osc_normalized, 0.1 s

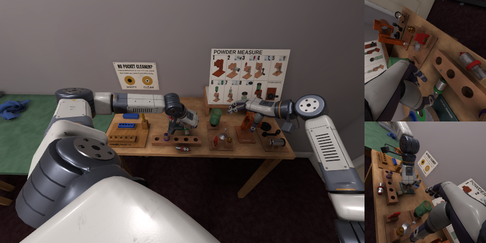R 577 149 1056, 0 34 -94, -1 94 34, 96, tips 15 -12 123, 21 106 124, 4 106 125, -13 107 122, -28 104 102. L 509 375 903, 21 40 -89, -60 78 21, 22, tips 15 -21 124, 15 -72 125, 6 -43 74, -10 -40 66, -22 -39 59. Base. Head 42 47. Camera 110 53 1484, 51 46 -73, 67 -74 0

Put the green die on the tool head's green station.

[0.000, 0.000, 0.000, 0.000, 0.000, 0.000, -1.00, 0.000, 0.000, 0.000, 0.000, 0.000, 0.000, 0.000, 0.000, 0.000, 0.000, 0.000, 0.000, 0.000, 0.000, 0.000, 0.011, 0.010, -0.079, -0.045, -0.063, 0.088, 0.55, 0.000, 0.000, 0.000, 0.000, 0.000, 0.000, 0.000, 0.000, 0.000, 0.000, 0.000, 0.000, 0.000, 0.000, 0.000, 0.000, 0.000, 0.000, 0.000, 0.000]
